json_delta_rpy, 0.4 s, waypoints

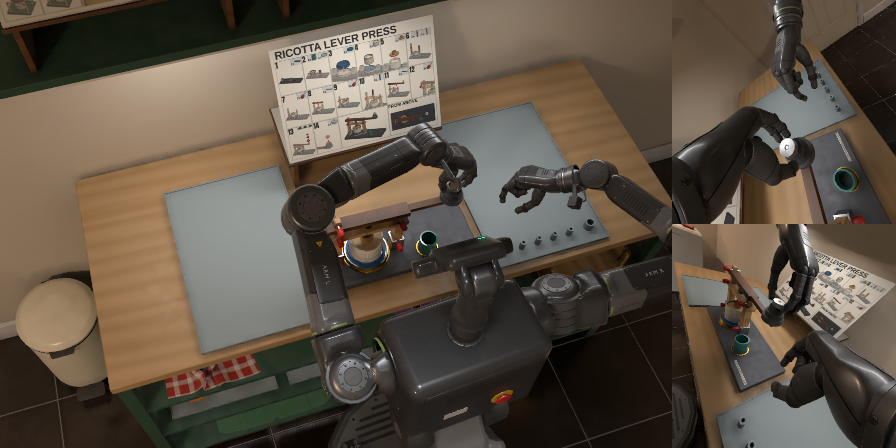R 352 -327 181, 1 37 -93, 76 60 25, 15, tips 15 26 124, 15 69 125, 7 43 74, -10 41 66, -22 39 60. L 420 -194 239, 1 4 -100, -13 99 4, 37, tips 16 -21 124, 24 -73 125, 7 -74 125, -10 -40 62, -22 -40 57. Base. Camera -410 425 1708, 48 -19 -86, -35 -94 1

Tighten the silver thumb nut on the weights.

{"right": {"position": {"x": -0.7, "y": -1.0, "z": -0.5}, "thumb": {"thumb_x": 0.1, "thumb_y": -0.1, "thumb_z": 0.0}, "index": {"index_x": 0.0, "index_y": -0.4, "index_z": -0.1}, "middle": {"middle_x": 0.0, "middle_y": 0.1, "middle_z": 0.2}, "ring": {"ring_x": 0.0, "ring_y": 0.1, "ring_z": -0.6}, "little": {"little_x": 0.4, "little_y": 0.5, "little_z": -0.4}}, "left": {"position": {"x": -1.9, "y": -1.1, "z": -0.8}, "rotation": {"roll": -0.8, "pitch": -1.3, "yaw": 40.5}, "thumb": {"thumb_x": 0.0, "thumb_y": 0.1, "thumb_z": 0.0}, "middle": {"middle_x": 0.1, "middle_y": 0.5, "middle_z": 0.0}, "ring": {"ring_x": 0.0, "ring_y": 0.0, "ring_z": 2.5}, "little": {"little_x": 0.2, "little_y": 0.5, "little_z": 2.1}}, "base": {"forward": 0.1, "left": 0.0, "turn_left": 0.0}}
